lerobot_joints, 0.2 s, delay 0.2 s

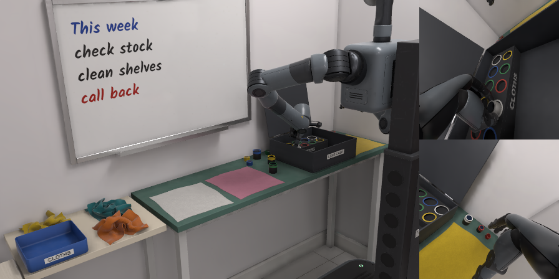R joints -2 -9 22 135 7 -95 -23, 423 -362 196, 0 0 -100, 100 0 0, 96, tips 17 -13 122, 29 106 123, 6 107 125, -18 107 121. L joints 67 47 -112 112 0 -44 83, 470 5 73, 19 9 -98, -70 71 -7, 13, tips 17 -25 123, 25 -65 125, 6 -45 63, -14 -43 56. Torso joints 718. Base. Camera -890 1463 740, 78 -54 -30, -58 -81 -5
{"right_j1.pos": -1.9, "right_j2.pos": -9.4, "right_j3.pos": 21.8, "right_j4.pos": 134.6, "right_j5.pos": 6.9, "right_j6.pos": -95.4, "right_j7.pos": -22.6, "right_grip.pos": 100, "right_thumb_x.pos": 16.8, "right_thumb_y.pos": -12.7, "right_thumb_z.pos": 121.9, "right_index_x.pos": 29.1, "right_index_y.pos": 106.0, "right_index_z.pos": 123.5, "right_middle_x.pos": 5.6, "right_middle_y.pos": 107.0, "right_middle_z.pos": 124.6, "right_ring_x.pos": -18.0, "right_ring_y.pos": 106.8, "right_ring_z.pos": 121.1, "left_j1.pos": 67.2, "left_j2.pos": 47.1, "left_j3.pos": -111.6, "left_j4.pos": 112.3, "left_j5.pos": -0.5, "left_j6.pos": -44.4, "left_j7.pos": 83.4, "left_grip.pos": 14, "left_thumb_x.pos": 17.1, "left_thumb_y.pos": -25.0, "left_thumb_z.pos": 123.3, "left_index_x.pos": 25.1, "left_index_y.pos": -65.2, "left_index_z.pos": 125.1, "left_middle_x.pos": 5.6, "left_middle_y.pos": -44.9, "left_middle_z.pos": 62.9, "left_ring_x.pos": -13.6, "left_ring_y.pos": -43.2, "left_ring_z.pos": 56.0, "t1.pos": 717.6, "forward.pos": 0.0, "left.pos": 0.0, "turn_left.pos": 0.0}

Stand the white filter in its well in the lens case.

{"right_j1.pos": -1.8, "right_j2.pos": -9.4, "right_j3.pos": 21.8, "right_j4.pos": 134.5, "right_j5.pos": 6.9, "right_j6.pos": -95.4, "right_j7.pos": -22.5, "right_grip.pos": 100, "right_thumb_x.pos": 16.8, "right_thumb_y.pos": -12.7, "right_thumb_z.pos": 121.9, "right_index_x.pos": 29.1, "right_index_y.pos": 105.9, "right_index_z.pos": 123.5, "right_middle_x.pos": 5.6, "right_middle_y.pos": 107.0, "right_middle_z.pos": 124.6, "right_ring_x.pos": -18.0, "right_ring_y.pos": 106.8, "right_ring_z.pos": 121.1, "left_j1.pos": 66.8, "left_j2.pos": 46.7, "left_j3.pos": -111.5, "left_j4.pos": 111.6, "left_j5.pos": -0.8, "left_j6.pos": -44.2, "left_j7.pos": 83.4, "left_grip.pos": 0, "left_thumb_x.pos": 18.9, "left_thumb_y.pos": -37.0, "left_thumb_z.pos": 120.4, "left_index_x.pos": 24.2, "left_index_y.pos": -53.4, "left_index_z.pos": 120.8, "left_middle_x.pos": 5.6, "left_middle_y.pos": -44.9, "left_middle_z.pos": 62.8, "left_ring_x.pos": -13.5, "left_ring_y.pos": -43.2, "left_ring_z.pos": 55.9, "t1.pos": 717.5, "forward.pos": 0.0, "left.pos": 0.0, "turn_left.pos": 0.0}
